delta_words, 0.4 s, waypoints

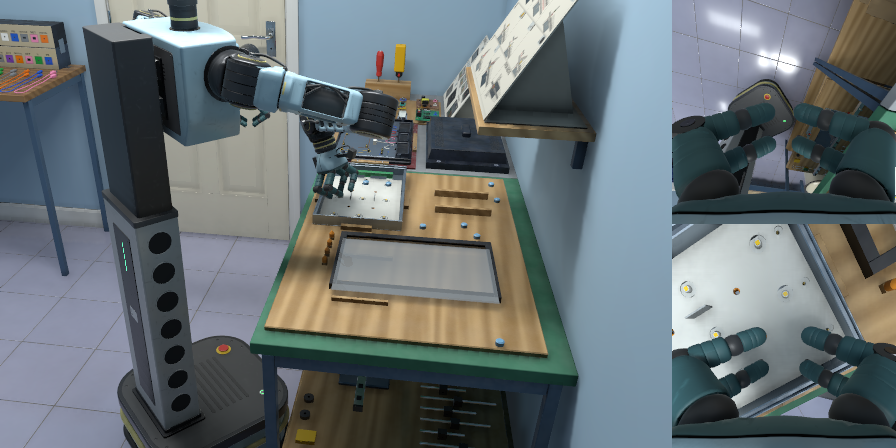R 30 721 1493, 32 92 -23, -60 1 -80, 28, tips 19 -22 109, 19 22 109, -19 23 109, -19 -23 109. L -259 663 1876, 0 100 0, 99 0 12, 15, tips 19 16 109, 19 -15 109, -19 -15 109, -19 16 109. Base. Camera 777, 1 47 88, 100 -2 0

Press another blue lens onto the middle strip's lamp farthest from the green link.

R right 0 close 1t500500501i500500500m500501500r500499500 L right 0 tipaway 0 open 1t500500500i500500500m500500500r500500500 B478478500
